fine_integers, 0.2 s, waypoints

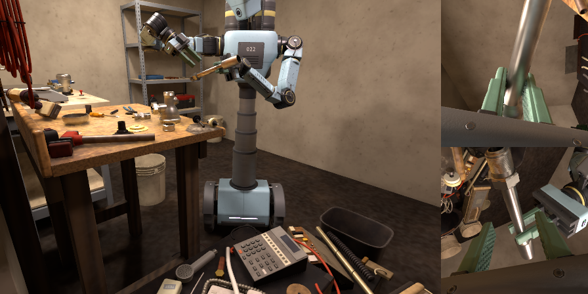R 437 -254 1160, -2 75 -67, -86 33 39, 49. L 472 -156 1137, 86 -50 0, 17 29 -94, 20. Camera 1536 -90 1154, -95 -4 -32, -5 100 1
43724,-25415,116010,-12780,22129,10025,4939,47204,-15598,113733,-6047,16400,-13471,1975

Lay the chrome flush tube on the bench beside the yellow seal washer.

43722,-24803,115408,-12790,22096,10010,4881,47191,-15600,113788,-6057,16388,-13491,14
